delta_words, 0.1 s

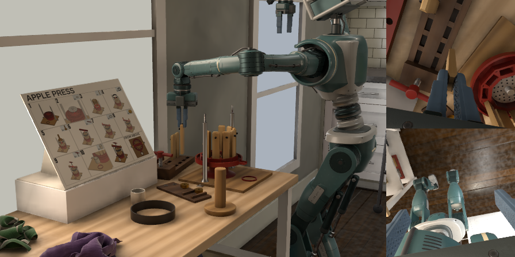R 417 78 2463, 0 100 0, 52 0 86, 110. L -43 415 1985, -1 100 0, 98 1 -18, 10. Base. Camera 601, 0 21 98, 100 0 0

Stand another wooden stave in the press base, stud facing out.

R right 0 tipaway 0 L right 38 up 20 near 37 ccw 8 close 3 B500500500
